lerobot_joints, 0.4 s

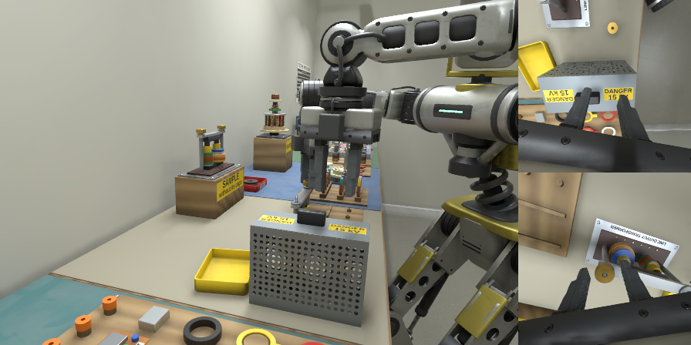R joints 96 25 -92 96 -84 90 -108, 438 -61 132, 0 0 -100, 1 100 0, 44. L joints 120 38 -117 83 114 -85 83, 505 223 199, 0 0 -100, -69 72 0, 38. Torso joints 315. Base. Camera 739 704 335, -22 -95 -22, -98 22 2
{"right_j1.pos": 96.0, "right_j2.pos": 24.7, "right_j3.pos": -91.5, "right_j4.pos": 96.2, "right_j5.pos": -84.4, "right_j6.pos": 90.3, "right_j7.pos": -108.2, "right_grip.pos": 40, "left_j1.pos": 119.6, "left_j2.pos": 37.6, "left_j3.pos": -117.1, "left_j4.pos": 83.0, "left_j5.pos": 113.8, "left_j6.pos": -85.3, "left_j7.pos": 82.8, "left_grip.pos": 35, "t1.pos": 314.9, "forward.pos": 0.0, "left.pos": 0.0, "turn_left.pos": 0.0}

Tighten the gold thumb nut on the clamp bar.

{"right_j1.pos": 96.3, "right_j2.pos": 24.7, "right_j3.pos": -91.9, "right_j4.pos": 96.2, "right_j5.pos": -84.1, "right_j6.pos": 89.9, "right_j7.pos": -113.4, "right_grip.pos": 0, "left_j1.pos": 119.6, "left_j2.pos": 37.6, "left_j3.pos": -117.1, "left_j4.pos": 83.0, "left_j5.pos": 113.9, "left_j6.pos": -85.3, "left_j7.pos": 82.7, "left_grip.pos": 35, "t1.pos": 314.7, "forward.pos": 0.1, "left.pos": 0.1, "turn_left.pos": 0.0}
